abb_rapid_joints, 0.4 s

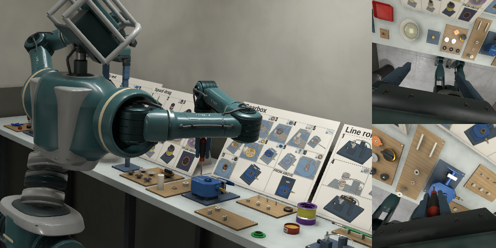R joints 88 26 -80 100 -90 99 -149, 442 -71 936, 0 0 -100, 68 -74 0, 20. L joints 144 62 -106 113 -54 109 -126, 331 276 1131, 0 0 -100, 0 -100 0, 110. Torso joints 328. Base. Camera -811 -1435 1416, 64 74 -20, 76 -64 5
T_ROB_R: MoveAbsJ [87.7,26.4,-79.8,99.7,-90.5,99.2,-149.4], vmax, fine, tool0;
T_ROB_R: g_MoveTo 20.5;
T_ROB_L: MoveAbsJ [143.7,61.6,-106.4,113.1,-54.2,108.7,-126.2], vmax, fine, tool0;
T_ROB_L: g_MoveTo 110.0;
Set_torso [328.1];
Set_base [0.0,0.0,0.0];

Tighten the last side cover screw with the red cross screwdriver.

T_ROB_R: MoveAbsJ [87.3,26.5,-80.1,99.8,-90.9,98.7,-148.0], vmax, fine, tool0;
T_ROB_R: g_MoveTo 0.4;
T_ROB_L: MoveAbsJ [143.6,61.6,-106.4,113.1,-54.3,108.7,-126.2], vmax, fine, tool0;
